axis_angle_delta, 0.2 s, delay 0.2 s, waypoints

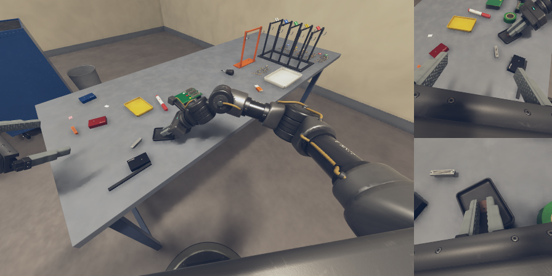R 595 101 20, 25 73 -63, 95 -32 0, 14. L 438 348 195, 72 -46 -52, -65 -72 -25, 110. Camera 128 -10 487, 65 -9 -75, -14 -99 0

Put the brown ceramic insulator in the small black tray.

right position: 0.0 -0.1 0.0; rotation: -0.10 -0.33 0.94 0.9; gripper: 2.9
left position: 0.0 0.0 0.0
